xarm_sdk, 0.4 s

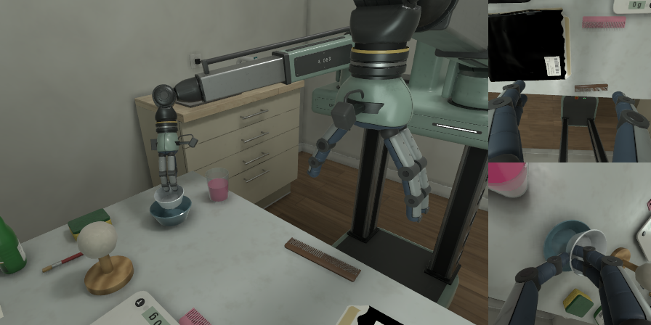R 695 -365 91, 25 29 -92, 60 70 38, 0, tips 0 -8 145, 12 9 147, -12 9 146. L 678 160 293, 0 0 -100, 0 -100 0, 126, tips 0 75 145, 12 -74 147, -12 -74 147. Camera 1027 316 509, -60 -67 -44, -73 68 -5
right.set_servo_cartesian([694.8, -364.9, 90.7, 157.6, 0.0, 139.7])
right.set_gripper_position(2)
right.move_thumb(0.0, -8.3, 144.8)
right.move_index(11.5, 9.4, 146.7)
right.move_middle(-11.5, 8.7, 146.3)
left.set_servo_cartesian([677.8, 159.8, 293.0, -180.0, 0.0, 0.0])
left.set_gripper_position(850)
left.move_thumb(0.0, 75.2, 145.4)
left.move_index(11.5, -74.1, 146.5)
left.move_middle(-11.5, -74.1, 146.5)

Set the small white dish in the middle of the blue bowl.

right.set_servo_cartesian([694.9, -371.2, 90.5, 157.7, 0.1, 139.6])
right.set_gripper_position(0)
right.move_thumb(0.0, 2.9, 139.7)
right.move_index(11.5, -2.3, 141.2)
right.move_middle(-11.5, 0.1, 141.9)
left.set_servo_cartesian([677.8, 160.1, 293.0, -180.0, 0.0, 0.0])
